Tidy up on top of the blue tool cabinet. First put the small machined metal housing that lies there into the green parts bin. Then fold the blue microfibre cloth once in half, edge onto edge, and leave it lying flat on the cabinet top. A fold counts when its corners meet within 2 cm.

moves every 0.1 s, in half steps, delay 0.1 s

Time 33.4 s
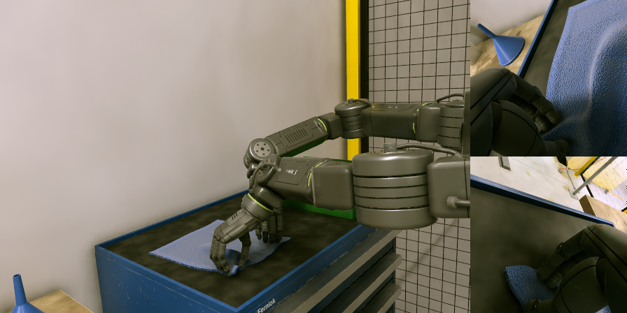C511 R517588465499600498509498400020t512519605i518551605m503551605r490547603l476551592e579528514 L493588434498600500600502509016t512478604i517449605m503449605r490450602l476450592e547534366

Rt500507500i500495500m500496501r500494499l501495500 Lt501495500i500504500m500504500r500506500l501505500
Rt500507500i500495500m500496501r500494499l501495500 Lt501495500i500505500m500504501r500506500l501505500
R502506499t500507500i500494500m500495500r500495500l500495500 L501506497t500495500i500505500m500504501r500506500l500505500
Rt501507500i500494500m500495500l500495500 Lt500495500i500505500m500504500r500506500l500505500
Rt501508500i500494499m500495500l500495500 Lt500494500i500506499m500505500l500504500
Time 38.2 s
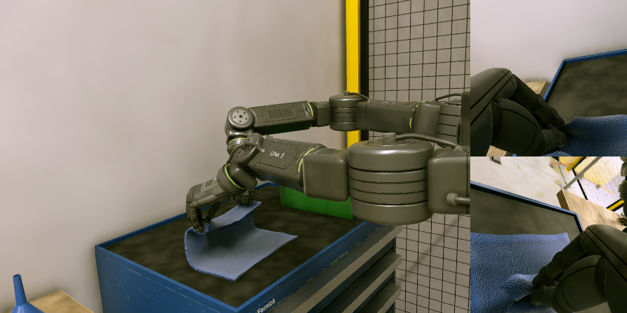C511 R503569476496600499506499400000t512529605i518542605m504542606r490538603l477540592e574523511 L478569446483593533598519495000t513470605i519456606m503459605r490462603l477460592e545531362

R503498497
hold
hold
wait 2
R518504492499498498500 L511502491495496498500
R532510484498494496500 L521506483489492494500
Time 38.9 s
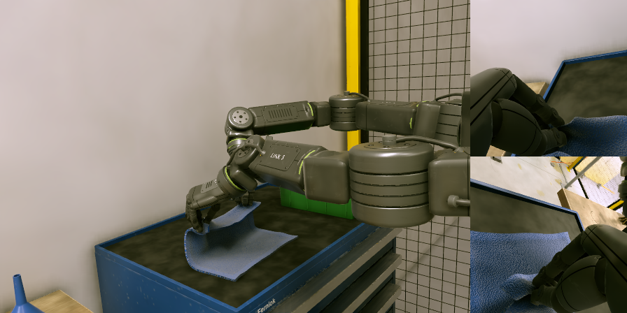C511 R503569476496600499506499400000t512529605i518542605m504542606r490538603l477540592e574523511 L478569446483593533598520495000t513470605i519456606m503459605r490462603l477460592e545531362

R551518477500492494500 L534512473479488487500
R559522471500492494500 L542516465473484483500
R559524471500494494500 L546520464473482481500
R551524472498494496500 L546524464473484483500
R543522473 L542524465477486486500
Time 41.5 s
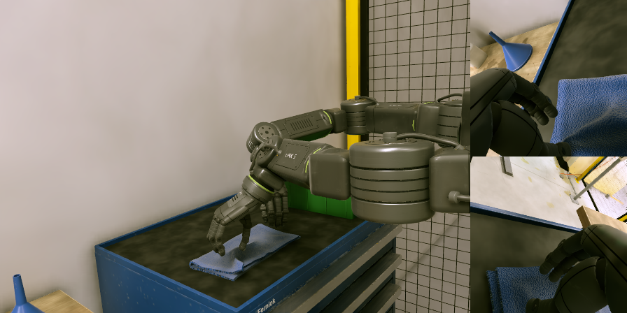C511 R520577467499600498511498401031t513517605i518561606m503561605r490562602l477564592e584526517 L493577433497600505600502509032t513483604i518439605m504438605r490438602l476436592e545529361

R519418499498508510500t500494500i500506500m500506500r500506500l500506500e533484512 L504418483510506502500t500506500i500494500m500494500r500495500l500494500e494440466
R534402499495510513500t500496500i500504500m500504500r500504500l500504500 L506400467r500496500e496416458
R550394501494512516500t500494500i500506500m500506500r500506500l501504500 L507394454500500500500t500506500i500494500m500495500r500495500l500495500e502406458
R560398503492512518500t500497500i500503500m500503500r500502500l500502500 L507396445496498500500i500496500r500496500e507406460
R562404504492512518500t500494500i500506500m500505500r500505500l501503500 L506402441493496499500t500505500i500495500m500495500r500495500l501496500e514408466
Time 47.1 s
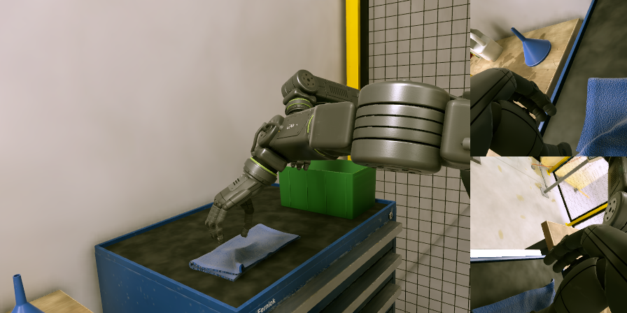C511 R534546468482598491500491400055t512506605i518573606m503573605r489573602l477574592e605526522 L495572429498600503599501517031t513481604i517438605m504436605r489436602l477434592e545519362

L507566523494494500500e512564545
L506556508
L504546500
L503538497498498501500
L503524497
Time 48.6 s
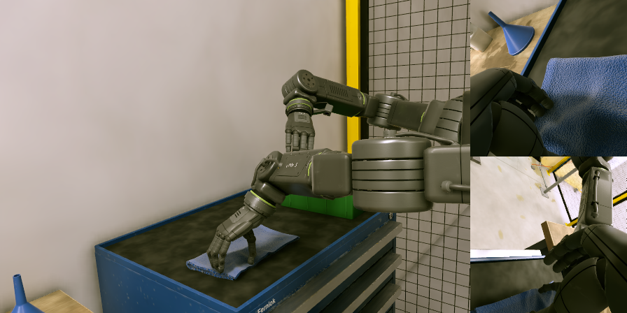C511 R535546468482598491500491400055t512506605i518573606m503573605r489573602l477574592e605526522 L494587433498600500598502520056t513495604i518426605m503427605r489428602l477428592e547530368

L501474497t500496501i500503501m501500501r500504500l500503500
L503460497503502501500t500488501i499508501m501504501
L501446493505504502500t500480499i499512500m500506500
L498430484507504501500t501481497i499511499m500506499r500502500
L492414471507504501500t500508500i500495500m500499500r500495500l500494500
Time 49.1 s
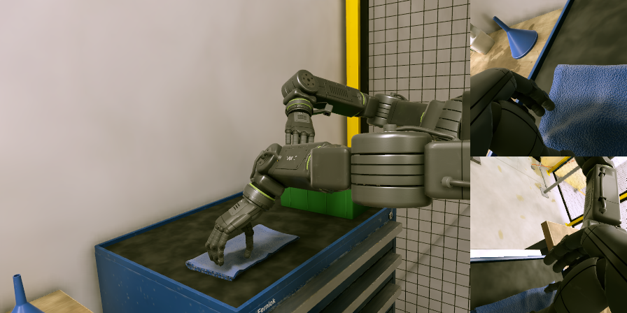C511 R535546468482598491500491400055t512506605i518573606m503573605r489573602l477574592e605526522 L494581433498600501598502519037t513482604i517435605m503430605r489432602l477431592e546526365

L483406453503502501500t499515501e489448453
L476408438497500499500t499510501i500497500m500502500r500501500l500502500e493438453
L473414431495498498500t500507500i500497500m500498500r500498500l500499500e498434458
L474422433495496498500t500503500m500498500l500499500e502438462
L479436446t500504500e502452473
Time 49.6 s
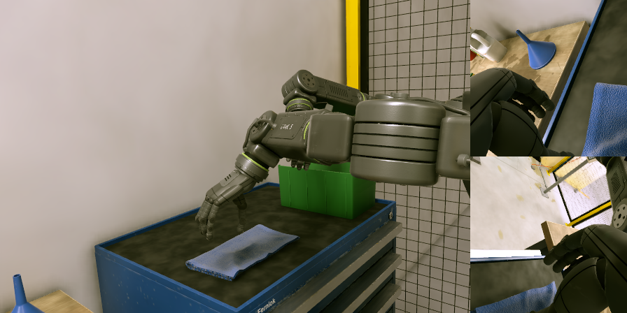C511 R535546468482598491500491400055t512506605i518573606m503573605r489573602l477574592e605526522 L489562422498600501598502519052t513493604i517428606m503428605r489428602l477425592e545514356

L485454459497498499500l500499500e503464481
L492472475t500501500m500499500
L498486486498498501500
hold
L503498497
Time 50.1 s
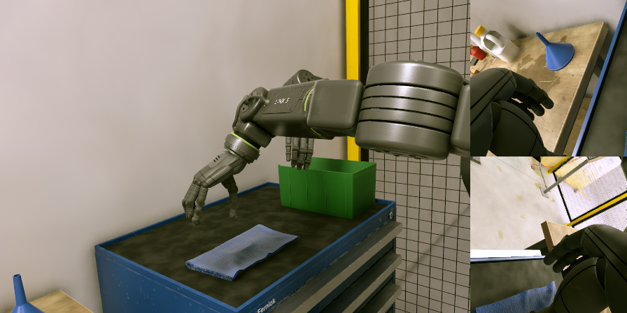C511 R535546468482598491500491400055t512506605i518573606m503573605r489573602l477574592e605526522 L487556417498600500598502520055t513495604i517427606m503427605r489427602l477425592e545509353

L503498497500500500500
hold
hold
hold
L502500499
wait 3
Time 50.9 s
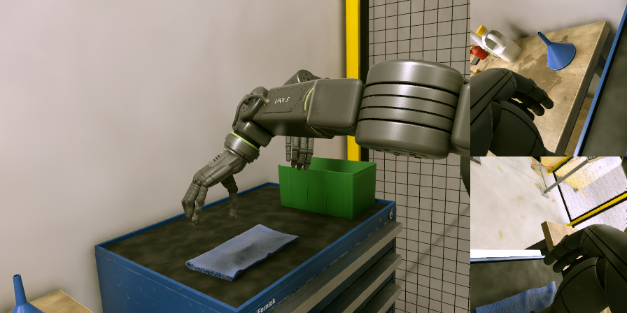C511 R535546468482598491500491400055t512506605i518573606m503573605r489573602l477574592e605526522 L487556417498600500598502520055t513495604i517427606m503427605r489427602l477425592e545509353

hold
hold
hold
hold
hold
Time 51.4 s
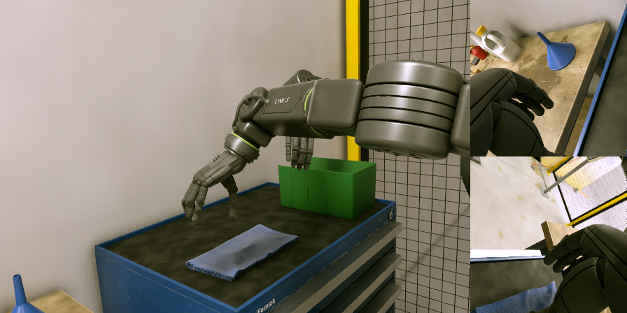C511 R535546468482598491500491400055t512506605i518573606m503573605r489573602l477574592e605526522 L487556417498600500598502520055t513495604i517427606m503427605r489427602l477425592e545509353

hold
hold
hold
hold
hold
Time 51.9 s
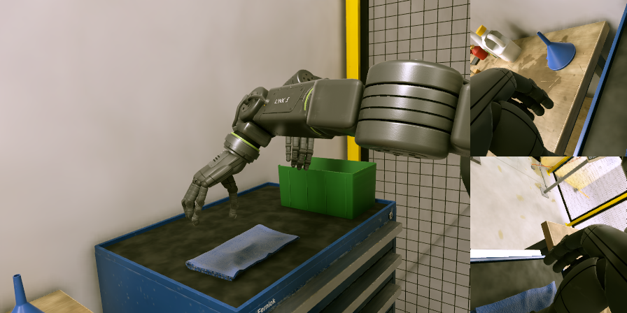C511 R535546468482598491500491400055t512506605i518573606m503573605r489573602l477574592e605526522 L487556417498600500598502520055t513495604i517427606m503427605r489427602l477425592e545509353

done
